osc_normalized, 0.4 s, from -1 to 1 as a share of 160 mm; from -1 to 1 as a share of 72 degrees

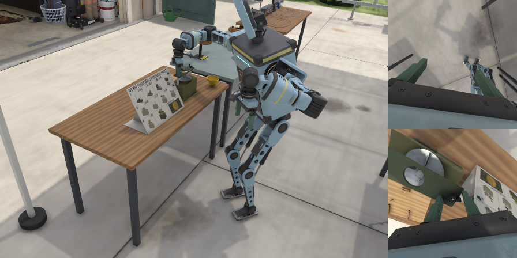R 394 -442 209, 0 0 -100, 11 99 0, 44. L 380 477 381, 0 0 -100, 0 -100 0, 110. Base. Camera 1042 1535 1134, -31 -77 -55, -94 34 5

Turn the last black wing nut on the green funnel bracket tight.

[0.000, 0.000, 0.000, 0.000, 0.000, 0.304, 0.98, 0.000, 0.000, 0.000, 0.000, 0.000, 0.000, -1.00, 0.000, 0.000, 0.000]
